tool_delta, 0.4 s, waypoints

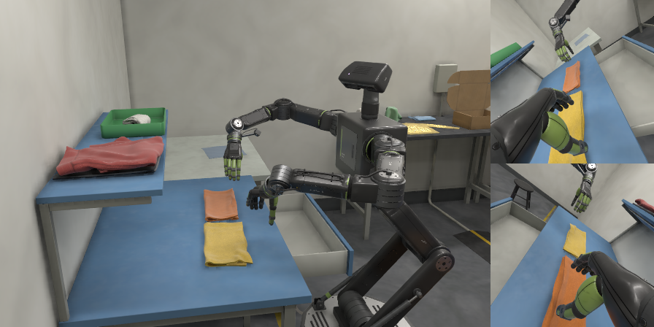R -42 625 1728, 1 99 -11, -4 -11 -99, 78, tips 15 0 124, 21 93 125, 4 94 125, -12 94 122, -28 95 107. L 58 608 1304, -7 98 17, 39 18 -90, 78, tips 15 0 125, 21 -93 126, 4 -93 125, -13 -94 122, -28 -95 107. Base. Camera 1574, 0 31 95, 100 1 0

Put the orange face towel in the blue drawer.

R449522538506501490498t500502500i500499500m500498500r500499500l500498501 L500500500500500500499t500500500i500500500m500500500r500500500l500500500 B500500500
